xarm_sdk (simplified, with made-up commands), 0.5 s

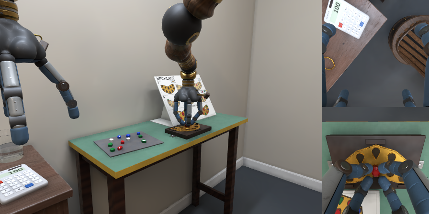R 685 -488 49, 0 -1 -100, 64 77 0, 23, tips 0 -21 179, 22 -1 178, 1 21 179, -21 0 178. L 469 219 223, 0 0 -100, 0 -100 0, 195, tips 0 110 179, 110 0 179, 0 -110 179, -110 0 179. Camera -4 240 323, 76 -62 -20, -63 -78 0
right.set_servo_cartesian([684.7, -487.8, 48.7, -179.8, 0.3, 139.9])
right.set_gripper_position(99)
right.move_thumb(0.0, -21.1, 178.6)
right.move_index(21.9, -0.5, 178.0)
right.move_middle(0.6, 21.3, 179.1)
right.move_ring(-20.9, -0.3, 178.2)
left.set_servo_cartesian([468.8, 219.4, 223.0, 180.0, 0.1, 0.0])
left.set_gripper_position(850)
left.move_thumb(0.0, 109.7, 178.8)
left.move_index(109.8, 0.0, 178.8)
left.move_middle(0.0, -109.8, 178.8)
left.move_ring(-109.8, 0.0, 178.8)

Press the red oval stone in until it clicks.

right.set_servo_cartesian([684.7, -487.6, 53.6, -179.8, 0.2, 140.0])
right.set_gripper_position(67)
right.move_thumb(0.0, -18.0, 178.6)
right.move_index(17.0, 0.5, 179.0)
right.move_middle(-0.2, 17.0, 179.0)
right.move_ring(-17.2, -0.3, 179.3)
left.set_servo_cartesian([468.7, 219.6, 223.0, 180.0, 0.1, 0.0])
